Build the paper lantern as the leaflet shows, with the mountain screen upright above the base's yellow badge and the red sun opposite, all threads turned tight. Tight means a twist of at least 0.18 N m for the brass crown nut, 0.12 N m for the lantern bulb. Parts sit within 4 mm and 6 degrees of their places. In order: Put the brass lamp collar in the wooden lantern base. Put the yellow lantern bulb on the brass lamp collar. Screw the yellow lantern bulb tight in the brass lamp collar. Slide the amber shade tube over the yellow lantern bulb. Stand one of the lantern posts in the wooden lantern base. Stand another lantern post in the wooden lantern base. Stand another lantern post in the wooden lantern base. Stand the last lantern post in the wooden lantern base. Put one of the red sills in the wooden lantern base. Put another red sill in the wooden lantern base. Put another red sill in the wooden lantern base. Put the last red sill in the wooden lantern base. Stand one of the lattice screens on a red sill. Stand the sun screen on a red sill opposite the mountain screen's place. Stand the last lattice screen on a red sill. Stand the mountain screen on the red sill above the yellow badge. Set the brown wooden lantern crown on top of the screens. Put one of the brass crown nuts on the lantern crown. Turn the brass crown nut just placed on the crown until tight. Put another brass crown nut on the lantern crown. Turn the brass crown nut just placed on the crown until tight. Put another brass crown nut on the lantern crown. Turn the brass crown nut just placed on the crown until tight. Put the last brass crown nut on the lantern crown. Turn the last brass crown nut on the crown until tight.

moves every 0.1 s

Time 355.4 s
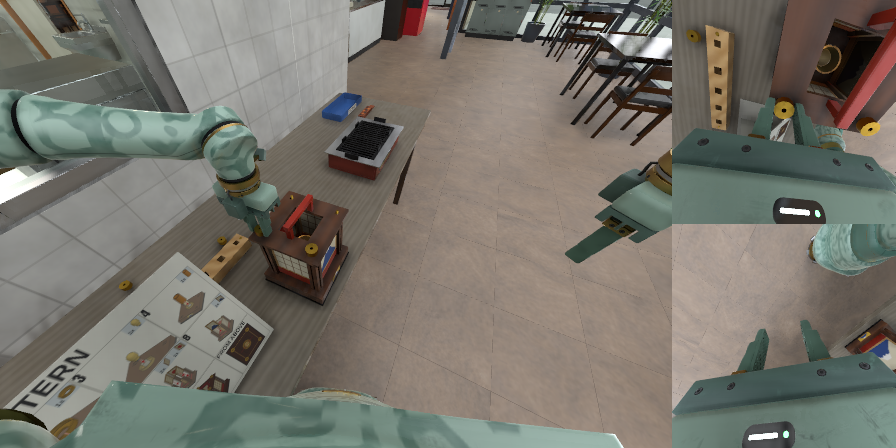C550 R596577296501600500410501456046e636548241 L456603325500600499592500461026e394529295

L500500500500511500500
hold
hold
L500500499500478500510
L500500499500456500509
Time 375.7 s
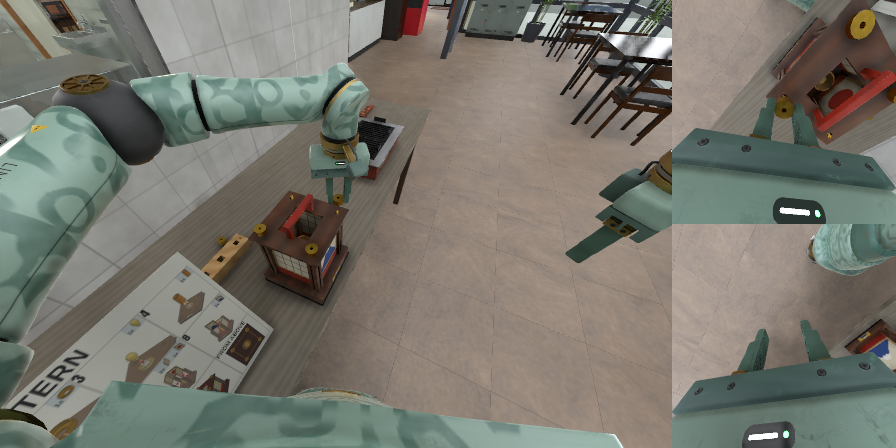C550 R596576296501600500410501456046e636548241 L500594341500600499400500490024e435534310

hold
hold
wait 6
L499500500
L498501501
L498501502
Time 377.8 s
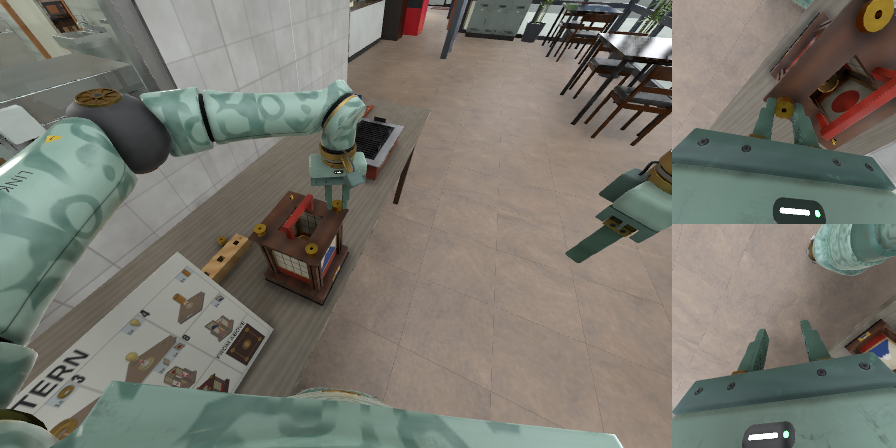C550 R596577296501600500410501456046e636548241 L499600342500600499400500491024e435537311

L500504500
L500504500
L500505499
L500505499
L499504499
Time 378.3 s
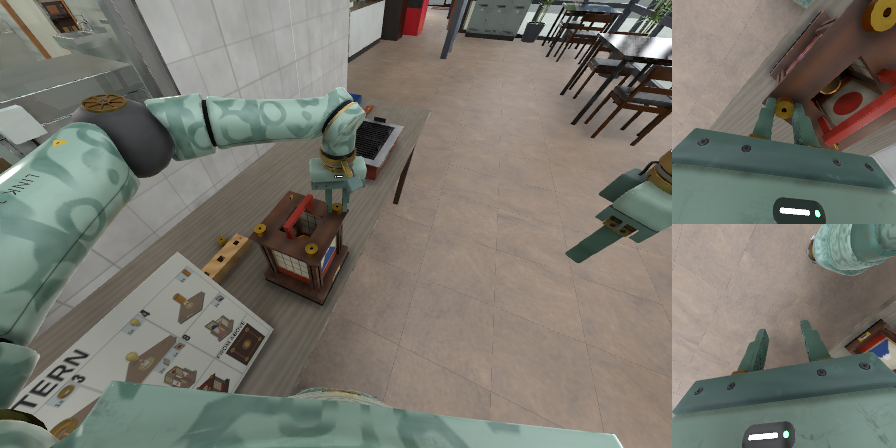C550 R596576296501600500410501456046e636548241 L499602342500600500400500491025e435538311

L500500500
hold
hold
hold
hold
hold
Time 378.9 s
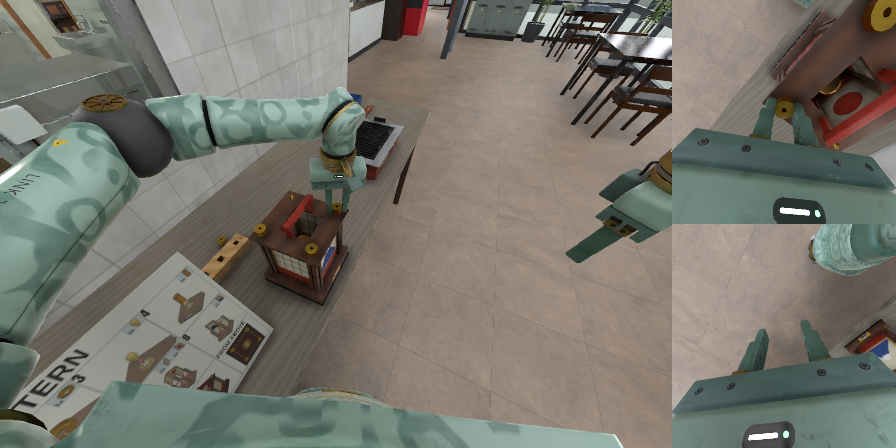C550 R596576296501600500410501456046e636548241 L499602342500600499400500491024e435538311

L499500499500521499500
L499500499500541499500
L500500499500549500500
L500500499500549500500
L500500500500550500500
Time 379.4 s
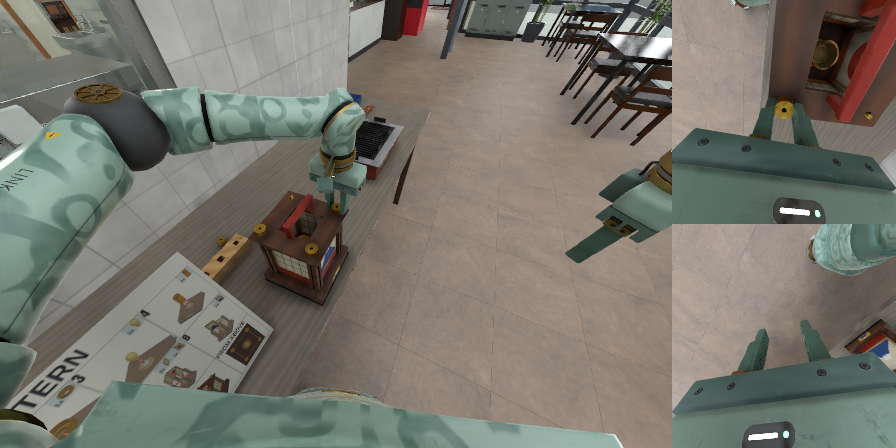C550 R596577296501600500410501456046e636548241 L499602342500600500417500556024e435535311

L500500500499549499500
L500500499499549499500
L500500499500550500500
L500500499500550500500
L499500499499549499500
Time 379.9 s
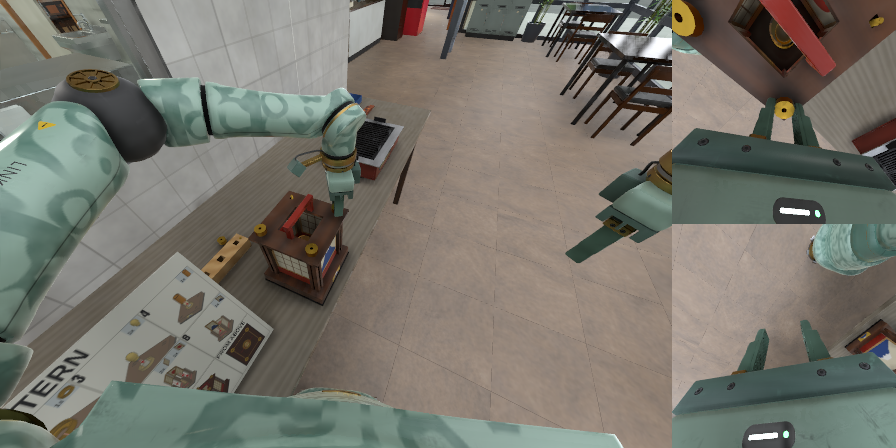C550 R596577296501600500410501456046e636548241 L499602342500600500487500599024e436532310

L499500500499549499500
L499500500500549500500
L499500499500550500500
L499500500500550500500
L499500500500549500500
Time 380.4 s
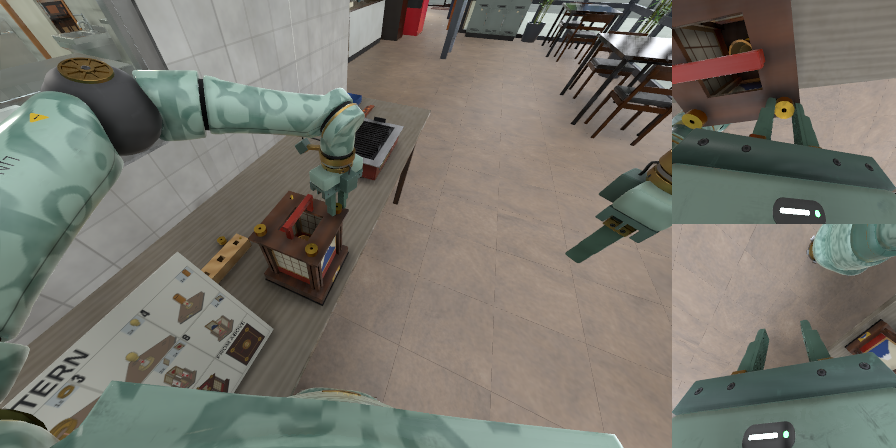C550 R596577296501600500410501456046e636548241 L499603342500600500578500562024e436530310

L499500500500549500500
L499500500500549500500
L500500500500549500500
L500500500500550500500
L500500500499546500500
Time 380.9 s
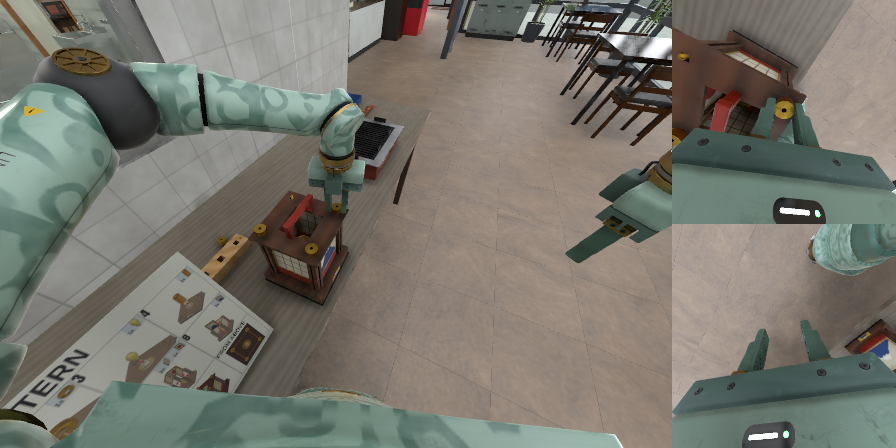C550 R596576296501600500410501456046e636548241 L499603342500600500599500483024e437528310

L500500500499529500500
L500500500500510500500
hold
hold
L500501500500478500511
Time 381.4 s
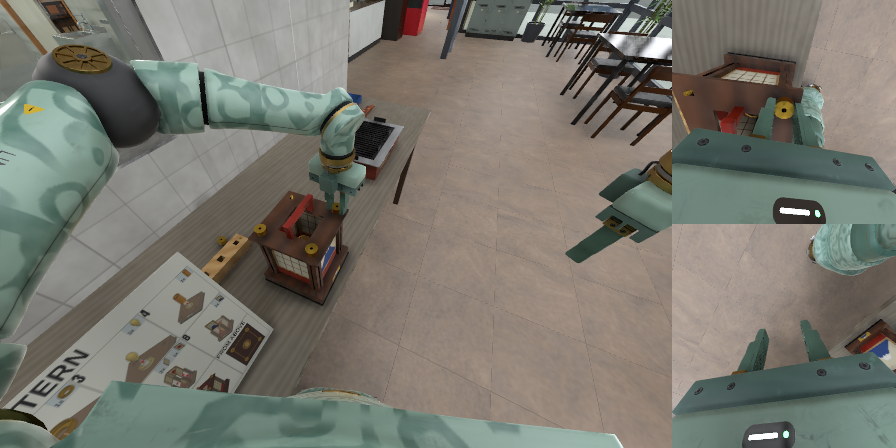C550 R596576296501600500410501456046e636548241 L499603342500600499587500450024e437527310

L500500500500456500500
L499500500500448501500
L499500499500447501500
L500500499500447500500
L500499500501448500500e497507501
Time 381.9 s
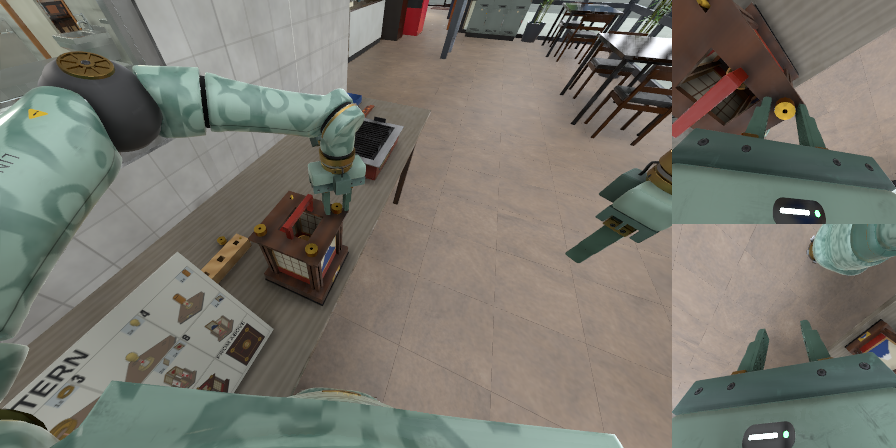C550 R596577296501600500410501456046e636548241 L499603342500600499592501539035e437529310

L500499500501448500500
L500500499500448500500
L500499499500448500500
L500499500500448501500
L500500500500448501500
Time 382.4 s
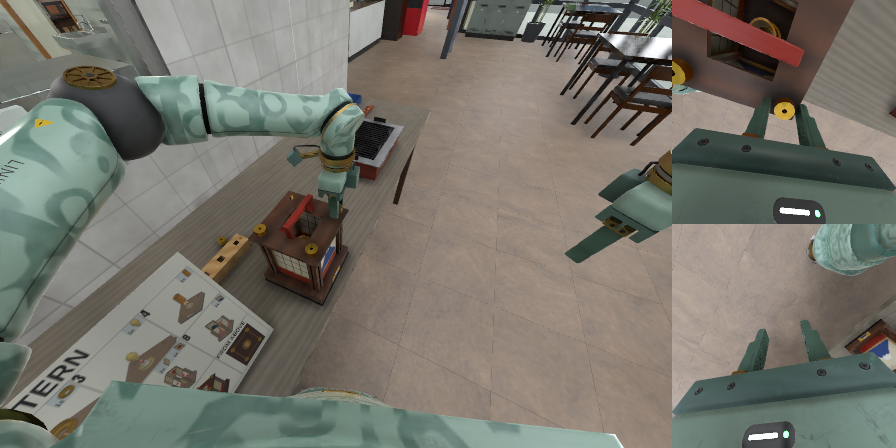C550 R596577296501600500410501456046e636548241 L499603342500600499518501598035e436532310

L500500500500448500500
L499499500501448500500
L499499499500448501500
L500500499500448501500
L501500499500448500500
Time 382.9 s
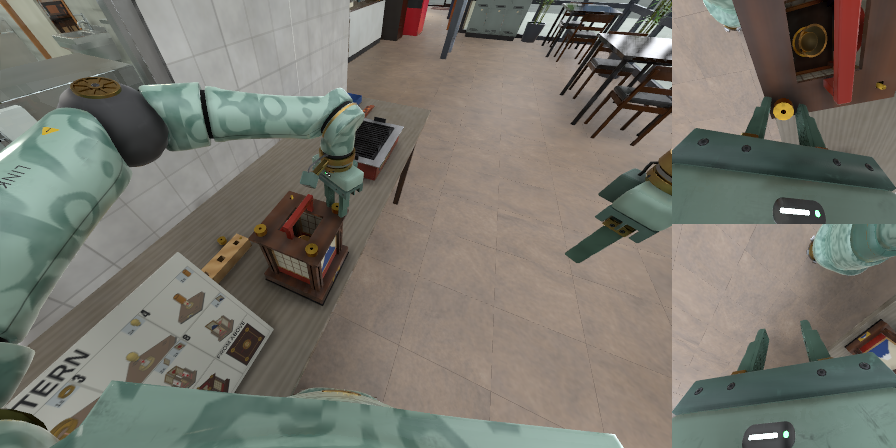C550 R596577296501600500410501456046e636548241 L499603342500600499428500569035e435534311

L500499500501447500500
L500500500500447501500e498510500
L500500499500448501500
L500500499500449500500
L500499499500448500500
